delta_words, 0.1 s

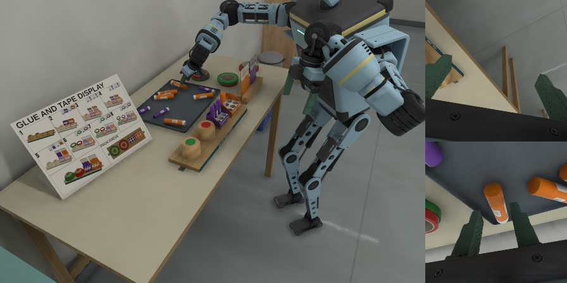R -163 774 1432, -43 83 35, -61 1 -79, 36. L 248 527 828, -19 98 -7, 32 -1 -95, 110. Base. Camera 833, -2 64 77, 100 3 0

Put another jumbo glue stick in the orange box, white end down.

R left 4 down 8 away 2 tipaway 2 tipleft 3 L right 0 B500500500
